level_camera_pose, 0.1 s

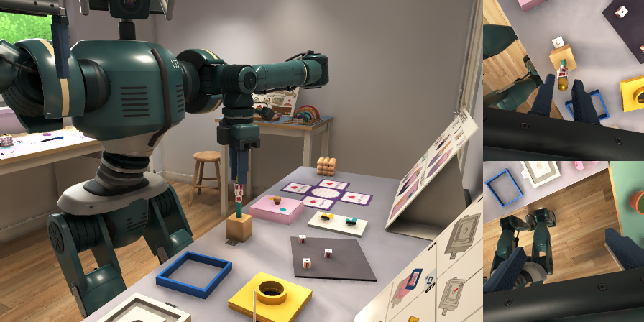R -296 4 476, 0 100 0, -62 0 -79, 110. L -5 232 743, 1 100 0, 44 0 -90, 25. Base. Camera 1199, 0 26 97, 100 0 0
R426501369500600500438500421110 L499558436501600500544500410025 B500500500

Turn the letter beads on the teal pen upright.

L499559436500600500518500402025
